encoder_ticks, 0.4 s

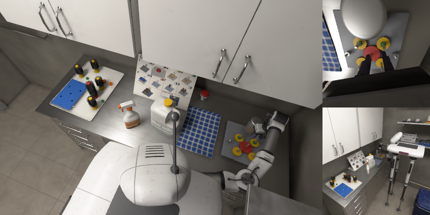R joints 81 101 -90 68 -80 95 -27, 673 -454 128, 0 1 -100, 25 -97 -1, 31. Torso joints 680. Base. Camera 67 -39 1124, 51 16 -85, 34 -94 3
2968,3194,1030,2820,1140,3124,1738,31,680,0,0,2048

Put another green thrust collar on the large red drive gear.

2949,3211,1072,2942,1176,3130,1728,31,680,0,0,2048
